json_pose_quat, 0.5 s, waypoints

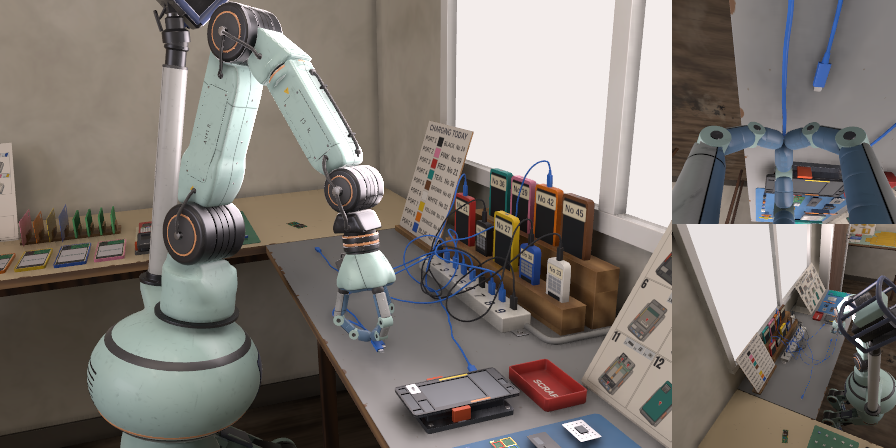R 168 -329 42, 1 -22 -97, 89 -44 11, 2, tips 0 -10 132, 8 5 132, -7 4 130. Base. Camera -208 -1157 515, 34 89 -29, 93 -37 -4
{"arm": {"position": [0.168, -0.329, 0.042], "rotation": [0.097, 0.847, 0.519, -0.055], "gripper": 0.002, "thumb": [0.000, -0.010, 0.132], "index": [0.008, 0.005, 0.132], "middle": [-0.007, 0.004, 0.130]}, "base": [0.000, 0.000, 0.000]}

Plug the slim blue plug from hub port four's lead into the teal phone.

{"arm": {"position": [0.168, -0.329, 0.067], "rotation": [0.098, 0.848, 0.518, -0.055], "gripper": 0.000, "thumb": [0.000, -0.007, 0.130], "index": [0.004, 0.002, 0.129], "middle": [-0.005, 0.003, 0.129]}, "base": [-0.001, 0.000, 0.000]}
